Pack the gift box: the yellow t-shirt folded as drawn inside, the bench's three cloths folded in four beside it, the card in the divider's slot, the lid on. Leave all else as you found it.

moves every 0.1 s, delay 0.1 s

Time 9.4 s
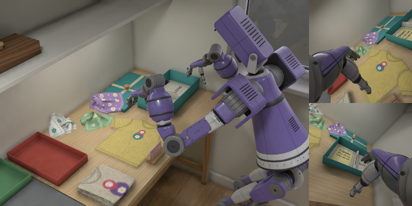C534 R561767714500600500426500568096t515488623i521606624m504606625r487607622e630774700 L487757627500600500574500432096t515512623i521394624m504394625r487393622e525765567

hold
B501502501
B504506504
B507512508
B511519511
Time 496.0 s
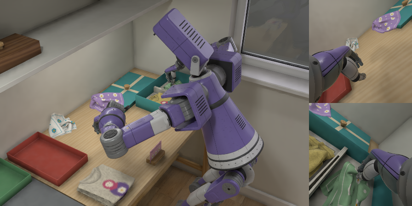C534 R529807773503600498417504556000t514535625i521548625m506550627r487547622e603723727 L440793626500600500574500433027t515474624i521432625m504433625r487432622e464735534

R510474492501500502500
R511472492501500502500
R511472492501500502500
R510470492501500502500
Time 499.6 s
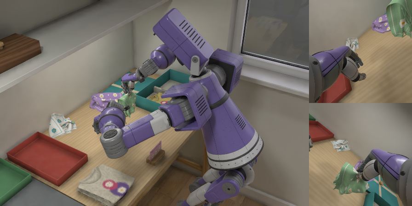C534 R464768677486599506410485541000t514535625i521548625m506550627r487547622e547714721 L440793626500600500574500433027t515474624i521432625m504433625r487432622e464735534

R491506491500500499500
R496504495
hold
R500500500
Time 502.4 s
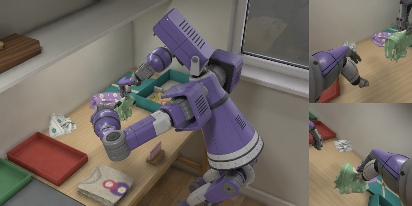C534 R461771674487599505410486541000t514535625i521548625m506550627r487547622e541716718 L440785630523593528577500436069t515495624i521411625m504411625r487410622e467733528

L502492507513498489500
L501493507513498490500e502498496
L502494507513498490500
L502494508513497490500
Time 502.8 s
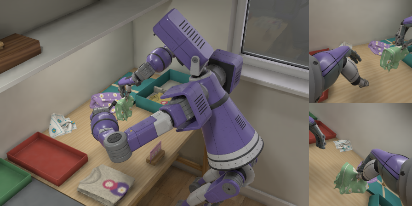C534 R461771674488599505410486541000t514535625i521548625m506550627r487547622e541716718 L441781633534583543578500438069t515495624i521411625m504411625r487410622e468733526

L503496509513497491500
L504496511514497491500
L505496512514498491500
L505496512513498491500
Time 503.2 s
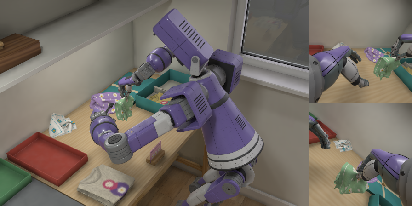C534 R461771674487599505410486541000t514535625i521548625m506550627r487547622e541716718 L443778638544566561581501441069t515495624i521411625m504411625r487410622e469735525

L505497513513497490500
L506498513513497490500
L506499513513498491500
L506499512511498492500
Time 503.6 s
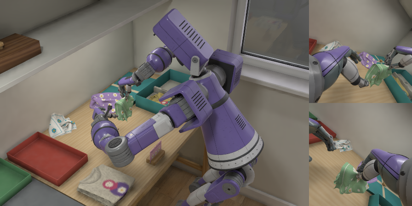C534 R461771674487599505410486541000t514535625i521548625m506550627r487547622e541716718 L445776643549550572583501444069t515495624i521411625m504411625r487410622e470741527

L504499510509498494500
L503500507507498496500
L502501504
L501500502501500499500
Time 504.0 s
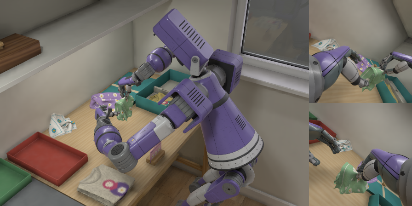C534 R461771674488599505410486541000t514535625i521548625m506550627r487547622e541716718 L447775648551532580584500446069t515495624i521411625m504411625r487410622e472750529

hold
hold
L502501503
L505503507
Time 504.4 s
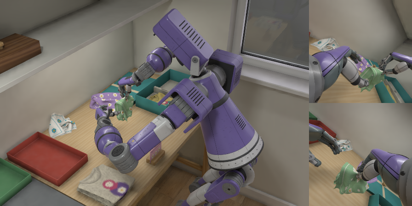C534 R461771674488599505410486541000t514535625i521548625m506550627r487547622e541716718 L447775648551531580585500447069t515495624i521411625m504411625r487410622e472750529

L509506512
L511507515
L512507516
L512506517
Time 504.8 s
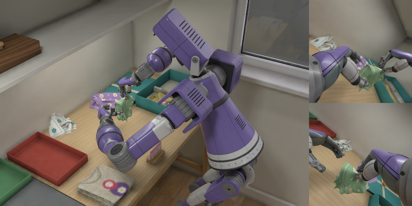C534 R461771674488599505410486541000t514535625i521548625m506550627r487547622e541716718 L451777653551531580584500446069t515495624i521411625m504411625r487410622e471751532

L512505517
L511504517
L512504517
L511504517
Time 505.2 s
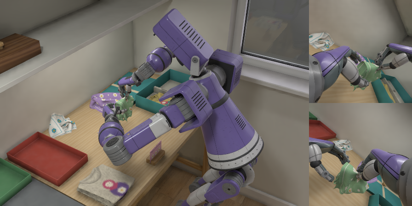C534 R461771674488599505410486541000t514535625i521548625m506550627r487547622e541716718 L456779660551531580584500446069t515495624i521411625m504411625r487410622e465747538

L508503513
L506502508
L503501503
hold
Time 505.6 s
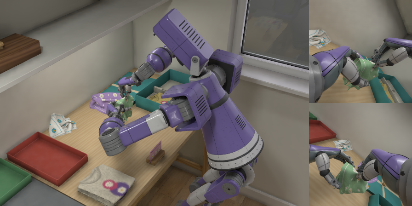C534 R461771674488599505410486541000t514535625i521548625m506550627r487547622e541716718 L459781665551531580584500446069t515495624i521411625m504411625r487410622e461742545

hold
Lt500496500i500504500m500503500r500502500
Lt500494500i500506500m500505500r500504500
Lt500494500i500506500m500505500r500504500
Lt500495500i500506500m500505500r500505500
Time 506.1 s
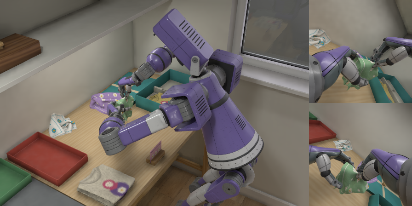C534 R461771674488599505410486541000t514535625i521548625m506550627r487547622e541716718 L460781666551531580584500446061t515491624i521416625m504414625r487413622e461742545

Lt500496500i500506500m500505500r500505500
Lt500496500i500505500m500505500r500505500
Lt500496500i500505500m500505500r500505500
Lt500496500i500505500m500505500r500505500
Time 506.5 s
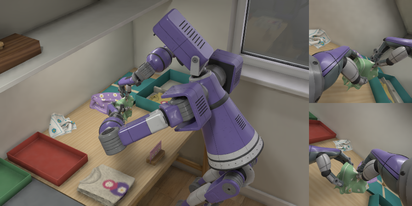C534 R461771674488599505410486541000t514535625i521548625m506550627r487547622e541716718 L460781666551531580584500446050t515486624i521422625m504420625r488419622e461742545

Lt500496500i500504500m500505500r500505500
Lt500496500i500504500m500504500r500505500
Lt500496500i500504500m500504500r500505500
Lt500496500i500504500m500504500r500506500
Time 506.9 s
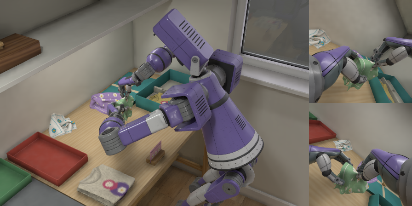C534 R461771674488599505410486541000t514535625i521548625m506550627r487547622e541716718 L460781666551531580584500446040t515481624i521428625m504426625r488425622e461742545

Lt500496500i500504500m500504500r500506500
Lt500496500i500504500m500504500r500506500
Lt500496500i500504500m500504500r500506500
Lt500496500i500504500m500504500r500506500
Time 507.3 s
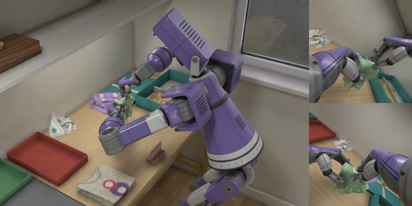C534 R461771674488599505410486541000t514535625i521548625m506550627r487547622e541716718 L460781666551531580584500446031t515477624i521432625m504431625r488431622e461742545

Lt500495500i500504500m500504500r500506500
Lt500495500i500504500m500504500r500506500
Lt500495500i500504500m500504500r500506500
Lt500495500i500504500m500504500r500506500
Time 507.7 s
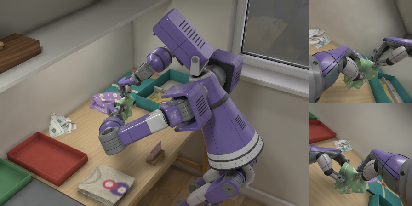C534 R461771674488599505410486541000t514535625i521548625m506550627r487547622e541716718 L460781666551531580584500446019t515471624i521438625m504436625r488440622e461742545

Lt500495500i500504500m500504500r500506499
Lt500495500i500504500m500504500r500506499
Lt500495500i500504500m500504500r500506500
Lt500495500i500505500m500505500
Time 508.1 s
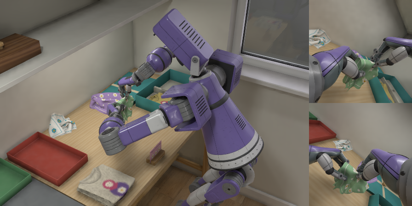C534 R461771674488599505410486541000t514535625i521548625m506550627r487547622e541716718 L460781666551531580584500446010t515466625i521442625m504441625r487446621e461742545

Lt500495500i500505500m500505500r500505500
Lt500495500i500505500m500505500
Lt500494500i500506500m500505500
Lt500492500i500507499m500505500
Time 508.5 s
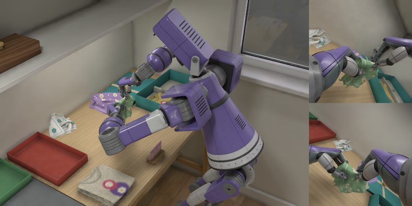C534 R461771674488599505410486541000t514535625i521548625m506550627r487547622e541716718 L460781666551531580584500446001t515462625i521446626m504447626r487453622e461742545

Lt500493499m500506499
Lt500489496i499508497m500504498
Lt502474491i498515494m500509496
Lt504462484i497522490m501512494
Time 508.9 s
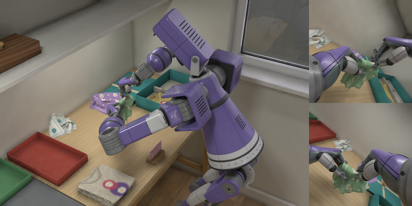C534 R461771674488599505410486541000t514535625i521548625m506550627r487547622e541716718 L460781666551531580584500446000t515462626i522448626m504448627r487453622e461742545

Lt504459482i497524489m501512494
hold
Lt504461481m502511494
L501500500
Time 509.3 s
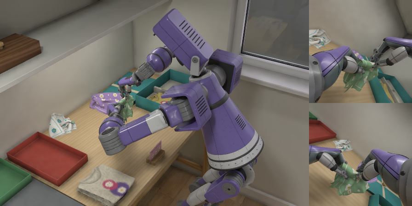C534 R461771674488599505410486541000t514535625i521548625m506550627r487547622e541716718 L459781666551531580584500446000t515459626i521447626m502451626r487453622e461742545

hold
hold
hold
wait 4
L500499500
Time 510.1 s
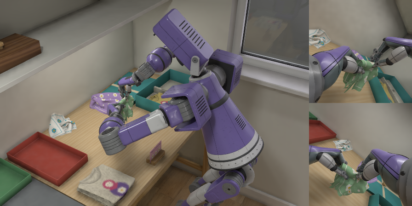C534 R461771674488599505410486540000t514535625i521548625m506550627r487547622e541716718 L460781666551531580584500446000t515459626i521447626m502451626r487453622e461741545

hold
hold
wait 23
L500499499499500501500
L500498499497500502500
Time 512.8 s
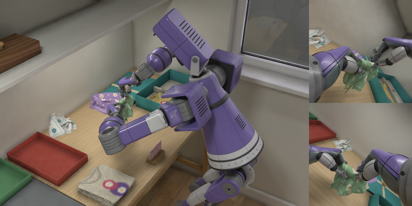C534 R461771674488599505410486541000t514535625i521548625m506550627r487547622e541716718 L460780666551531580584500446000t515459626i521447627m502451626r487453622e460741545

L499496499495500503500
L498495499494500504500
L498495498494500504500
L498495497493500504500
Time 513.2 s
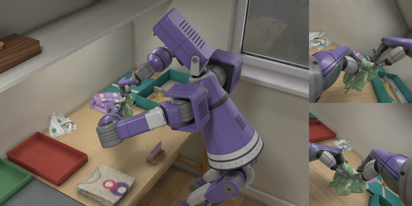C534 R461771674488599505410486541000t514535625i521548625m506550627r487547622e541716718 L460780665550536579585500447000t515459626i521447627m502451626r487453622e458733547

L498496498493500504500
L498495498493500504500
L498496498493500504500
L497495498493500505500
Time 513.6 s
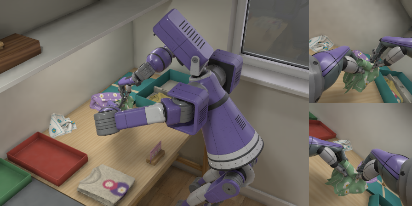C534 R461771674488599505410486541000t514535625i521548625m506550627r487547622e541716718 L459778664547548574585500447000t515459626i521446627m502451626r487453622e455721550

L498497498495501504500
L498497499496500502500
L499499499498500501500
hold
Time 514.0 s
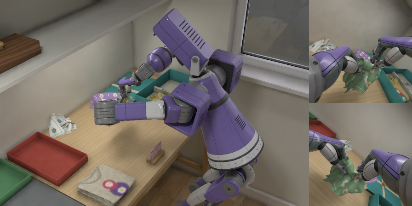C534 R461771674487599505410486541000t514535625i521548625m506550627r487547622e541716718 L458777663545555571584500446000t515458626i521446627m502451626r487453622e455712554

hold
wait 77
Rt504525489i499491495m499494495r500507501
Rt502501497i500513502m498511500r499516502
Rt501481499i500529501m498522499r500533502
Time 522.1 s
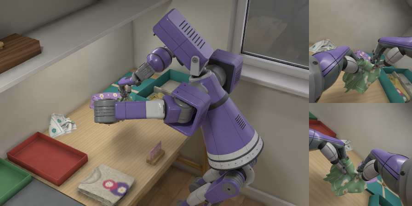C534 R461771674488599505410486541000t514536625i521549625m506551627r487548622e541716718 L457777663544556570585500447000t515458626i521446627m502451626r487453622e455711554

Rt501475500m499525500r500522500
Rt500478501i500516499m499515499r501512498
Rt500491500i500507499m500510499r501505498
Rt500499500m500504499
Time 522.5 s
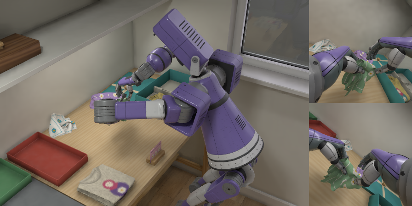C534 R461771674488599505410486541045t515516624i521576626m504575626r487576623e541716718 L457777663544556570585500447000t515458626i521446627m502451626r487453622e455711554

hold
hold
hold
R500499499
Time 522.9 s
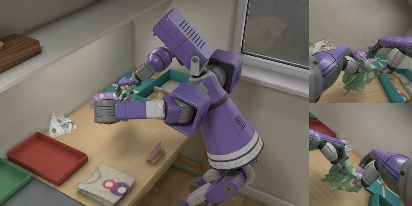C534 R461771674488599505410486541050t515514624i521579626m504579625r488580622e541716718 L457777663544556570585500447000t515458626i521446627m502451626r487453622e455711554

hold
R499498499
R500497500
R502495504497500501500
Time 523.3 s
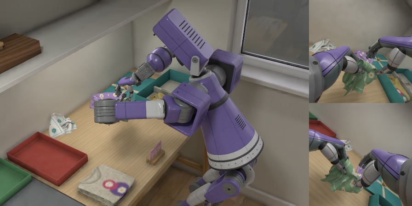C534 R461770674488599505410486541050t515514624i521579626m504579625r488580622e540716717 L457777663544556570585500447000t515458626i521446627m502451626r487453622e455711554

R505493508493499502500
R510492514490498502500
R514491520489498502500
R516494523488499503500e543502518
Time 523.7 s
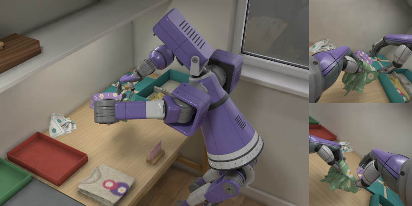C534 R463768677486599497409488540050t515514624i521579626m504579625r488580622e547716721 L457777663544556570585500447000t515458626i521446627m502451626r487453622e455711554

R516499522486499503500e543504515
R516503522486499503500e542507512
R515505520488499503500e538508509
R512505516491499503500
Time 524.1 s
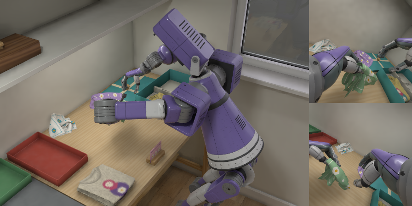C534 R469767684482596481409492541050t515514624i521579626m504579625r488580622e564718728 L457777663544556570585500447000t515458626i521446627m502451626r487453622e455711554

R510505512493499502500
R505503508496500501500
hold
hold
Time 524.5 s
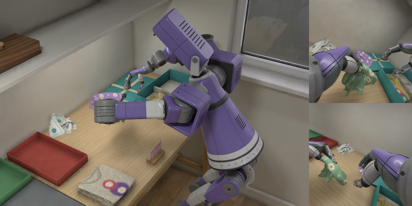C534 R474768690479593468409493540050t515514624i521579626m504579625r488580622e574720729 L457776663544556570585500447000t515458626i521446627m502451626r487453622e455711554

hold
hold
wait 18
R501504497497500501500t500499500m500501500r500501500
R501508494494501501500t500495500i500505500m500505500r500505500
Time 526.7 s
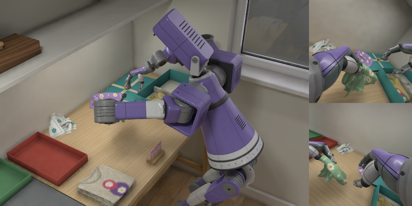C534 R474768690479593468409493541050t515514624i521579626m504579625r488580622e574720729 L457777663544556570585500447000t515458626i521446627m502451626r487453622e455711554

R501513490491502502500
R501516488488503503500
R500518487486503503500
R499516489487503503500
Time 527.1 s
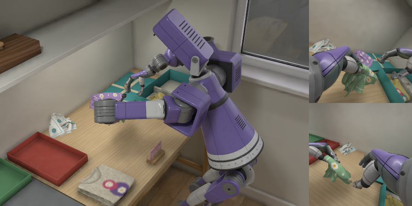C534 R474773686476587458410496544059t515510624i521584626m504584625r488584622e575725729 L457777663544556570585500447000t515458626i521446627m502451626r487453622e455711554

R498516490490502502500
R497515490493501502500
R495515490496501501500
R495514490
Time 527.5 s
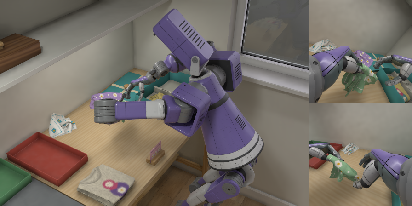C534 R473779681472579446411500546059t515510624i521584626m504584625r488585622e576731728 L457777663544556570585500447000t515458626i521446627m502451626r487453622e455711554

R495513491
R495511492e492506498
R497509494e493504498
R498506497
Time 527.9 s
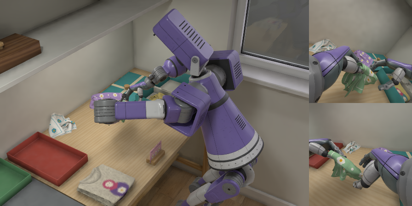C534 R471784678471578445412501547059t515510624i521584626m504584625r488585622e572735727 L457777663544556570585500447000t515458626i521446627m502451626r487453622e455711554

R499503498
hold
R500500500
hold
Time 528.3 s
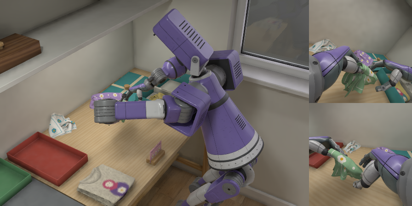C534 R470787676471579445412501547059t515510624i521584626m504584625r488585622e571736727 L457777663544556570585500447000t515458626i521446627m502451626r487453622e455711554

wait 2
Rt500502500i500499500m500499500r500499500
Rt500506500i500496500m500495500r500495500
Rt500506500
Rt500505500i500495500m500495500r500495500
Rt500504500i500495500m500495500r500495500
Rt500504500i500495500m500495500r500495500
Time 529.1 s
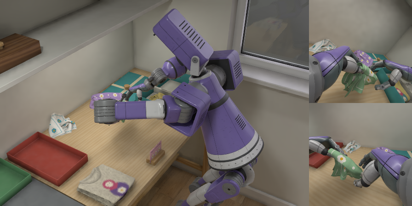C534 R470787676471579445412501547050t515515624i521581626m504580625r488580622e571736727 L457777663544556570585500447000t515458626i521446627m502451626r487453622e455711554

Ri500494500m500495500r500495500
Rt500504500i500494500m500496500r500495500
Rt500504500i500494500m500496500r500495500
Rt500504500i500494500m500496500r500495500
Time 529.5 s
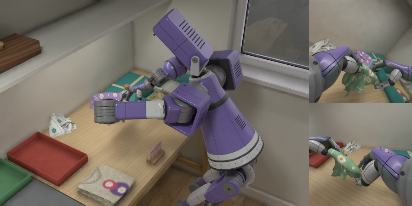C534 R470787676471579445412501547038t515520624i521573626m504573625r488573622e571736727 L457777663544556570585500447000t515458626i521446627m502451626r487453622e455711554

Rt500504500i500494500m500496500r500495500
Rt500504500i500494500m500496500r500495500
Rt500504500i500494500m500496500r500495500
Rt500504500i500494500m500496500r500494500
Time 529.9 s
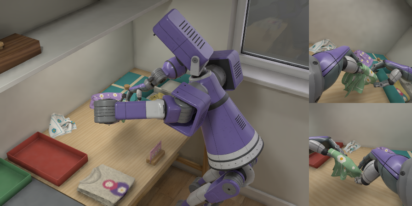C534 R470787676471579445412501547027t515524624i521565626m504568625r488567622e571736727 L457777663544556570585500447000t515458626i521446627m502451626r487453622e455711554

Rt500504500i500494500m500496500r500494500
Rt500505500i500494500m500496500r500494500
Rt500505500i500493499m500496500r500494500
Rt500505500i500493499m500496500r500494500
